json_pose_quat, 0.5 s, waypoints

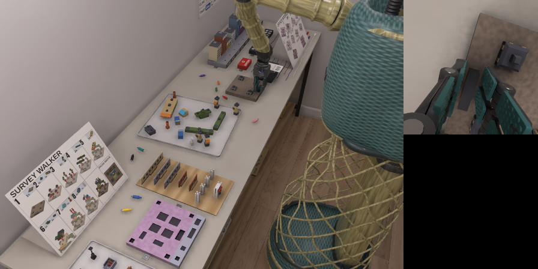R 497 -442 42, 0 0 -100, 99 -14 0, 24. Base. Camera 292 1290 1188, 23 -72 -66, -95 -30 1
{"arm": {"position": [0.497, -0.442, 0.042], "rotation": [0.001, 0.754, 0.657, 0.000], "gripper": 0.024}, "base": [0.000, 0.000, 0.000]}

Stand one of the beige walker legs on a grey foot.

{"arm": {"position": [0.526, -0.411, 0.101], "rotation": [0.002, 0.765, 0.644, 0.001], "gripper": 0.027}}
